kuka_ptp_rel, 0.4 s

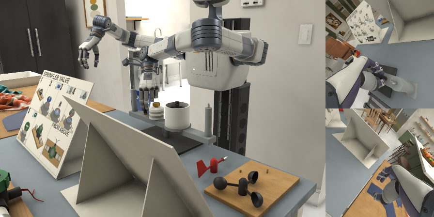R joints 123 78 -102 108 -91 72 -158, 520 -376 252, 0 0 -100, 98 17 0, 37, tips 15 21 124, 24 73 125, 7 73 125, -10 40 66, -22 39 59. L joints 105 5 -104 103 78 -104 141, 481 -12 111, 1 0 -100, -70 -72 0, 10, tips 15 -34 125, 24 -60 126, 6 -59 126, -10 -40 66, -21 -39 59. Torso joints 605. Camera 1124 820 417, -63 -72 -29, -74 67 -3

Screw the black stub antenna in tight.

R: PTP_REL {A1 -0.06, A2 0.01, A3 -0.03, A4 -0.10, A5 0.03, A6 -0.08, A7 -0.11}
L: PTP_REL {A1 1.49, A2 11.24, A3 -1.44, A4 12.78, A5 -14.68, A6 19.47, A7 -30.97}
L: GRIP(0.0)
L: SET_thumb({thumb_x 0.9, thumb_y -9.2, thumb_z -3.8})
L: SET_index({index_x -0.8, index_y 3.6, index_z -2.1})
L: SET_middle({middle_x 0.0, middle_y 3.8, middle_z -3.0})
L: SET_ring({ring_x 0.0, ring_y 0.0, ring_z -3.2})
L: SET_little({little_x 0.7, little_y 0.0, little_z -2.5})
